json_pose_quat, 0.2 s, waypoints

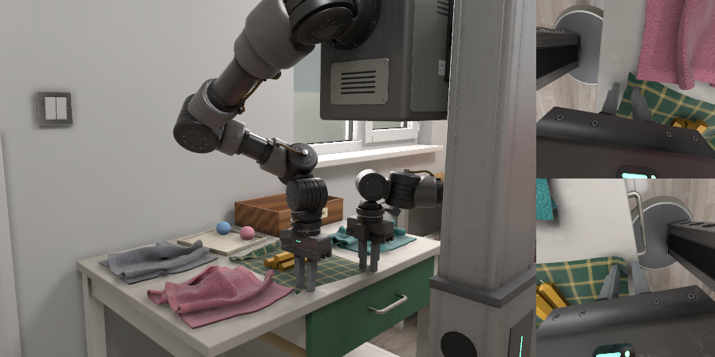R 226 -125 15, 0 0 -100, -100 -3 0, 22. L 247 84 16, 0 0 -100, 100 3 0, 22. Base. Camera -420 796 410, 74 -66 -15, -67 -74 0
{"right": {"position": [0.226, -0.125, 0.015], "rotation": [0.001, -0.717, 0.697, -0.001], "gripper": 0.022}, "left": {"position": [0.247, 0.084, 0.016], "rotation": [0.003, 0.697, 0.717, 0.000], "gripper": 0.022}, "base": [0.000, 0.000, 0.000]}

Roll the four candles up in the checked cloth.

{"right": {"position": [0.226, -0.125, 0.013]}, "left": {"position": [0.247, 0.084, 0.013]}}
